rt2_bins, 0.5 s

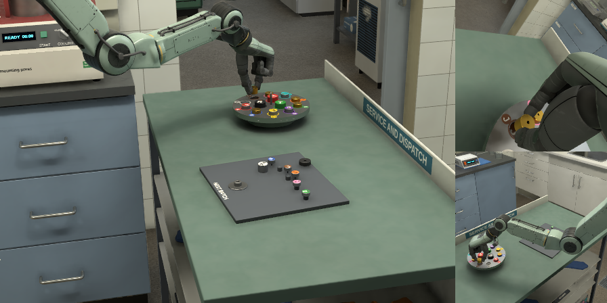R 717 284 963, 4 3 -100, 84 54 5, 8, tips 20 36 149, 21 73 150, 8 54 76, -13 52 68. Base. Camera 75 -1654 1640, 25 88 -39, 96 -29 -3

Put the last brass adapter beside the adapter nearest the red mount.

0 129 128 122 128 128 128 255 128 128 128 128 128 128 128 128 128 128 128 128 128 128 128
